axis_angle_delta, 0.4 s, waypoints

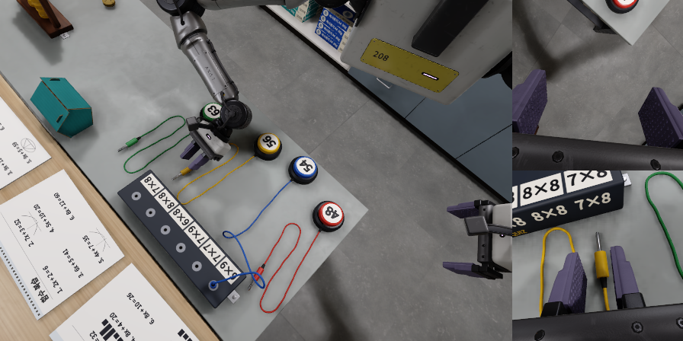R 432 -400 51, 74 -39 -54, -46 -89 1, 28. L 454 170 291, -5 -31 -95, -99 -11 8, 94. Base. Camera 728 -180 775, -43 -6 -90, -40 91 13

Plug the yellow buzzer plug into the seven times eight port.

right position: 0.8 -0.4 -2.6; rotation: 0.85 0.53 -0.03 0.6
left position: 0.0 0.0 0.0
base: 0.0 0.0 0.0
